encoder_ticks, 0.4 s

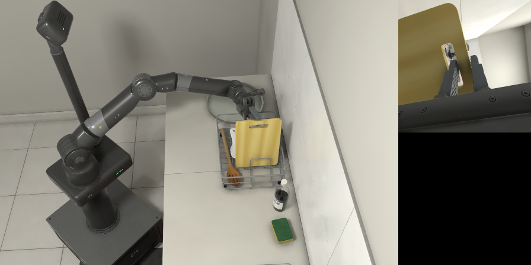R joints -75 58 -33 56 -73 74 17, 620 571 292, 91 -41 10, -8 8 99, 23. Camera 1271 -373 1630, -46 43 -78, 73 68 -6
1191,2708,1674,2684,1222,2890,2247,23

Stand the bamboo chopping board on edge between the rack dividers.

1187,2707,1674,2688,1221,2893,2249,30
